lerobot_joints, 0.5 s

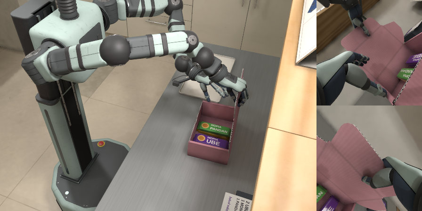R joints 115 0 60 58 50 3 -31, 692 -10 1054, 20 2 -98, 98 7 20, 0, tips 14 35 104, 17 47 106, 3 48 105, -11 48 103. L joints 89 43 53 106 -34 37 -97, 603 96 946, 64 -29 -71, -65 27 -70, 81, tips 12 9 103, 18 -89 104, 3 -89 105, -11 -91 103. Torso joints 731. Base. Camera 752 -837 1779, -28 67 -69, 92 38 -1
{"right_j1.pos": 115.3, "right_j2.pos": 0.1, "right_j3.pos": 59.6, "right_j4.pos": 57.7, "right_j5.pos": 49.7, "right_j6.pos": 3.2, "right_j7.pos": -30.5, "right_grip.pos": 0, "right_thumb_x.pos": 13.6, "right_thumb_y.pos": 34.7, "right_thumb_z.pos": 103.6, "right_index_x.pos": 17.4, "right_index_y.pos": 46.8, "right_index_z.pos": 105.8, "right_middle_x.pos": 3.5, "right_middle_y.pos": 48.3, "right_middle_z.pos": 105.4, "right_ring_x.pos": -10.8, "right_ring_y.pos": 48.3, "right_ring_z.pos": 102.6, "left_j1.pos": 88.8, "left_j2.pos": 43.3, "left_j3.pos": 53.0, "left_j4.pos": 106.2, "left_j5.pos": -34.3, "left_j6.pos": 36.8, "left_j7.pos": -96.6, "left_grip.pos": 100, "left_thumb_x.pos": 11.7, "left_thumb_y.pos": 9.4, "left_thumb_z.pos": 103.4, "left_index_x.pos": 17.6, "left_index_y.pos": -88.7, "left_index_z.pos": 104.4, "left_middle_x.pos": 3.2, "left_middle_y.pos": -89.2, "left_middle_z.pos": 105.5, "left_ring_x.pos": -10.9, "left_ring_y.pos": -90.5, "left_ring_z.pos": 102.5, "t1.pos": 731.3, "forward.pos": 0.0, "left.pos": 0.0, "turn_left.pos": 0.0}

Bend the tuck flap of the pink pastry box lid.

{"right_j1.pos": 115.4, "right_j2.pos": 2.4, "right_j3.pos": 59.3, "right_j4.pos": 63.6, "right_j5.pos": 47.0, "right_j6.pos": 9.8, "right_j7.pos": -28.3, "right_grip.pos": 1, "right_thumb_x.pos": 13.7, "right_thumb_y.pos": 38.3, "right_thumb_z.pos": 102.4, "right_index_x.pos": 17.2, "right_index_y.pos": 43.8, "right_index_z.pos": 104.9, "right_middle_x.pos": 3.4, "right_middle_y.pos": 48.0, "right_middle_z.pos": 105.3, "right_ring_x.pos": -10.8, "right_ring_y.pos": 48.0, "right_ring_z.pos": 102.4, "left_j1.pos": 87.9, "left_j2.pos": 42.6, "left_j3.pos": 52.8, "left_j4.pos": 104.9, "left_j5.pos": -35.1, "left_j6.pos": 36.3, "left_j7.pos": -96.8, "left_grip.pos": 100, "left_thumb_x.pos": 13.8, "left_thumb_y.pos": 11.8, "left_thumb_z.pos": 102.7, "left_index_x.pos": 17.6, "left_index_y.pos": -88.7, "left_index_z.pos": 104.4, "left_middle_x.pos": 3.3, "left_middle_y.pos": -89.4, "left_middle_z.pos": 105.5, "left_ring_x.pos": -10.8, "left_ring_y.pos": -90.0, "left_ring_z.pos": 102.4, "t1.pos": 730.8, "forward.pos": 0.0, "left.pos": 0.0, "turn_left.pos": 0.0}
